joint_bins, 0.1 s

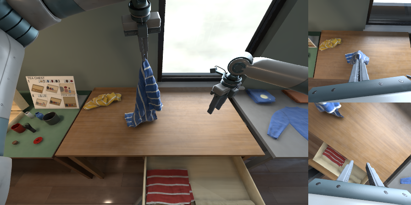R joints 90 58 -88 114 90 -91 27, 546 -325 1114, 0 1 -100, 49 -87 -1, 50. L joints 112 20 -87 91 92 -94 -99, 671 38 1351, 34 0 -94, 16 -99 5, 3. Torso joints 852. Base. Head 0 45. Camera 139 -9 1579, 70 0 -71, 0 -100 -1

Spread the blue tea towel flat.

128 128 128 128 128 128 128 99 128 128 128 128 128 128 128 10 128 128 123 128 128 128
